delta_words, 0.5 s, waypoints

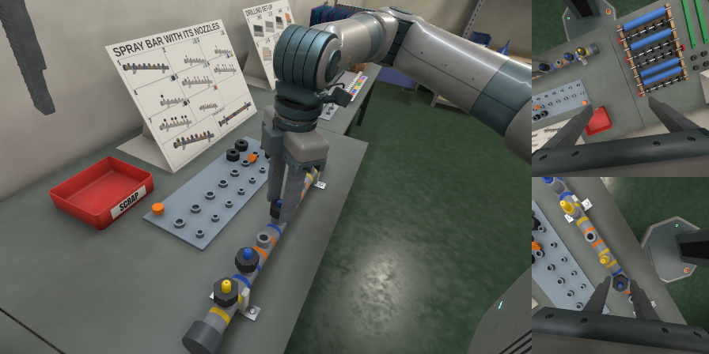R 64 374 401, 0 100 -1, 39 0 -92, 45. L -258 152 238, 0 100 0, -63 0 -78, 128. Base. Camera 470, 6 61 79, 99 -10 0

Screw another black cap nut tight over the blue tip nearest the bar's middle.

R down 4 ccw 3 close 40 L right 0 tipaway 0 B500500500
